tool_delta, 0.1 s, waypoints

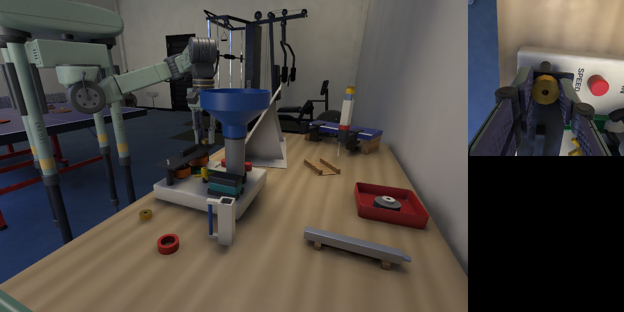R -88 188 701, 0 100 0, 95 0 -32, 25. Base. Camera 313, 0 34 94, 100 0 0

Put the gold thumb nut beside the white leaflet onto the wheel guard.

R499499502500500579490 B500500500
